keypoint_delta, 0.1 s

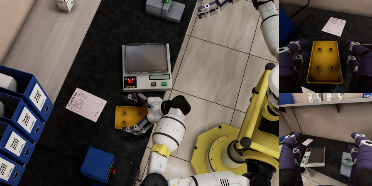R 334 1562 1146, -98 22 -4, -3 3 100, 202, tips 29 -117 235, 29 116 235, -29 116 235, -29 -116 235. L -34 2004 625, -82 57 2, 3 0 100, 156, tips 29 92 235, 29 -90 235, -29 -90 235, -29 90 235. Camera 2077, 1 93 35, 100 -1 0

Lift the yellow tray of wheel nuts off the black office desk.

R500500500 L499521499501502498499503507t500499500i500501500m500501500r500499500
